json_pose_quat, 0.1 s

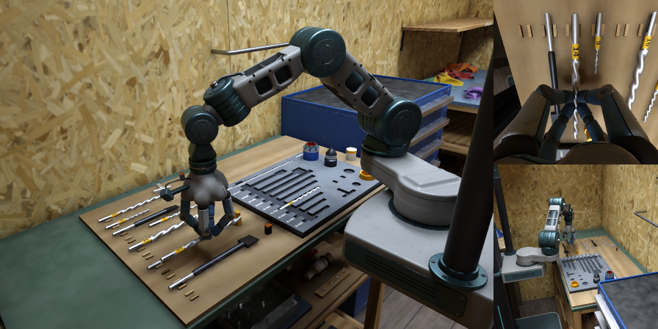R 416 340 70, 0 0 -100, 70 -72 0, 11, tips 0 -15 155, 15 0 155, 0 16 156, -15 0 155. Base. Camera -178 757 567, 67 -62 -42, -69 -73 -3
{"arm": {"position": [0.416, 0.340, 0.070], "rotation": [0.001, 0.926, 0.377, 0.000], "gripper": 0.011, "thumb": [0.000, -0.015, 0.155], "index": [0.015, 0.000, 0.155], "middle": [0.000, 0.016, 0.156], "ring": [-0.015, 0.000, 0.155]}, "base": [0.000, 0.000, 0.000]}

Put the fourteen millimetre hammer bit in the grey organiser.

{"arm": {"position": [0.422, 0.290, 0.094], "rotation": [0.002, 0.926, 0.377, -0.002], "gripper": 0.000, "thumb": [0.000, 0.002, 0.145], "index": [-0.011, 0.000, 0.138], "middle": [0.000, -0.011, 0.138], "ring": [0.011, 0.000, 0.138]}}
